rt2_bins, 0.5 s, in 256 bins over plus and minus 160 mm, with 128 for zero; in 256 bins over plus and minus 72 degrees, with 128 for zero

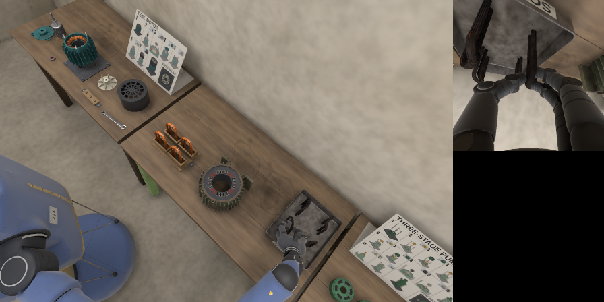R 984 -497 135, 54 46 -70, -65 76 0, 7, tips 0 -15 176, 15 15 178, -15 15 178. Base. Camera 515 -570 1360, 28 38 -88, 88 -46 8

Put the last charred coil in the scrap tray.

0 128 128 112 128 128 128 255 128 113 134 128 140 133 128 141 133 128 128 128
